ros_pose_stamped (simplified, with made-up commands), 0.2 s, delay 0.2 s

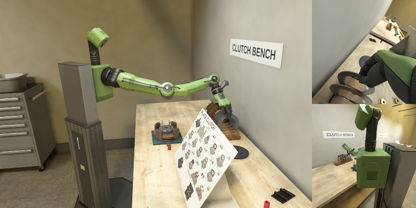R 359 -796 140, 15 -14 -98, -70 -72 0, 0, tips 16 41 124, 24 53 125, 9 53 125, -10 40 62. Base. Camera -865 -1264 646, 73 61 -32, 63 -78 -5
pose: {position: {x: 0.3594, y: -0.7960, z: 0.1400}, orientation: {x: 0.922, y: -0.374, z: 0.095, w: 0.037}}
gripper: {position: 0.0000}
thumb: {thumb_x: 0.0161, thumb_y: 0.0412, thumb_z: 0.1240}
index: {index_x: 0.0241, index_y: 0.0534, index_z: 0.1248}
middle: {middle_x: 0.0092, middle_y: 0.0532, middle_z: 0.1250}
ring: {ring_x: -0.0099, ring_y: 0.0404, ring_z: 0.0621}
base: {forward: 0.0000, left: 0.0000, turn_left: 0.000}

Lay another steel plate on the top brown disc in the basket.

pose: {position: {x: 0.3584, y: -0.7950, z: 0.1797}, orientation: {x: 0.920, y: -0.374, z: 0.107, w: 0.041}}
thumb: {thumb_x: 0.0184, thumb_y: 0.0701, thumb_z: 0.1100}
index: {index_x: 0.0205, index_y: 0.0401, index_z: 0.1183}
middle: {middle_x: 0.0045, middle_y: 0.0388, middle_z: 0.1165}
ring: {ring_x: -0.0099, ring_y: 0.0415, ring_z: 0.0580}
base: {forward: -0.0001, left: 0.0000, turn_left: 0.000}
